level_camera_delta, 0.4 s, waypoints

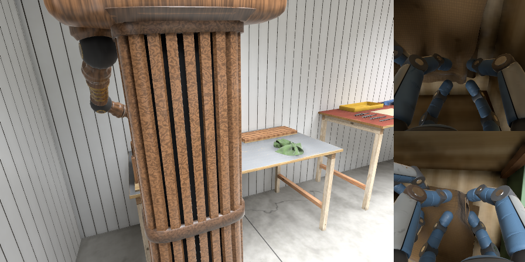R -249 618 1335, 40 84 38, -31 51 -81, 44, tips 0 -31 179, 32 0 179, 0 32 179, -32 0 179. L -285 625 1444, 0 100 0, -88 0 47, 44, tips 0 32 179, 32 0 179, 0 -32 179, -31 0 179. Base. Camera 683, -2 30 96, 100 7 0

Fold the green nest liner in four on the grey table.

R487422489496500512499t500499500i501500500m500501500r499500500 L494420499500500500499t500501500i501500500m500499500r499500500 B500500500
